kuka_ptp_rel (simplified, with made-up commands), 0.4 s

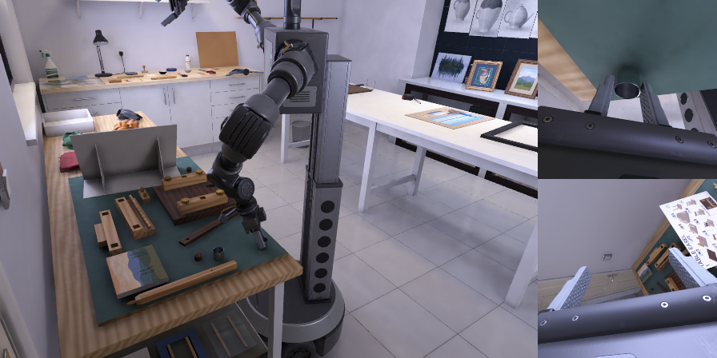R joints 148 61 -113 107 -44 25 -1, 550 -282 722, 60 62 -50, -1 -63 -78, 110. L joints 62 59 -123 113 -55 -20 -46, 198 412 43, -33 3 -94, -10 -100 0, 37. Torso joints 922. Base. Camera 296 1377 736, -11 -89 -43, -99 12 1

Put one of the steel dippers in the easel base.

L: PTP_REL {A1 0.66, A2 0.58, A3 0.16, A4 1.02, A5 -0.79, A6 0.07, A7 0.58}
L: GRIP(24.5)
